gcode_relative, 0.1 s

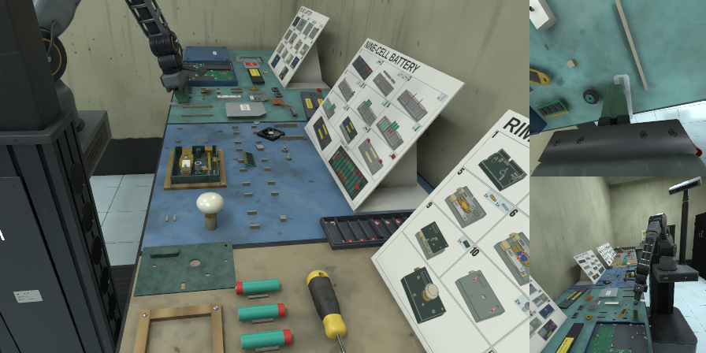R 431 -288 819, 9 -23 -97, -96 22 -14, 0. Base. Camera -770 -372 1225, 85 -15 -51, -15 -99 4

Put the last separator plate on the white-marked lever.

G91 G1 X0.0 Y0.0 Z0.0 A0.0 B0.0 C0.0 S0.3
